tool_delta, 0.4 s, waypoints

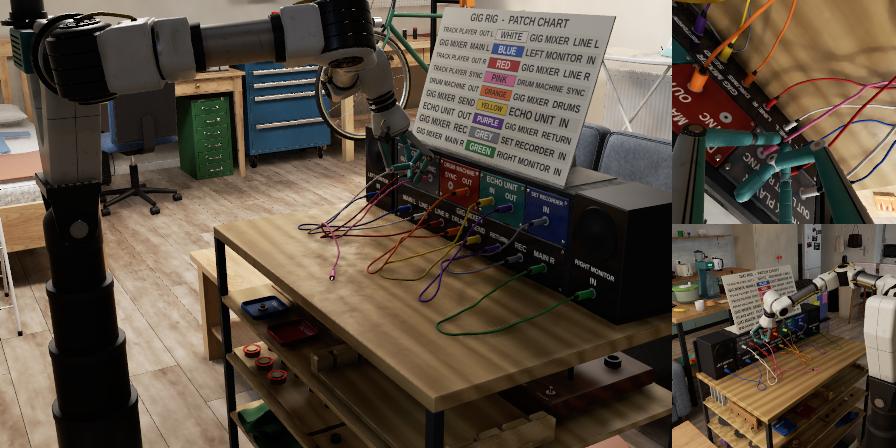R 164 460 1644, 34 92 18, -71 13 69, 28, tips 0 -11 176, -38 -22 123, -3 5 171. Base. Camera 569, -1 31 95, 100 2 0

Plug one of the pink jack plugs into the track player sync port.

R493498501513467487496t500503499i500501501m501497499 B500500500
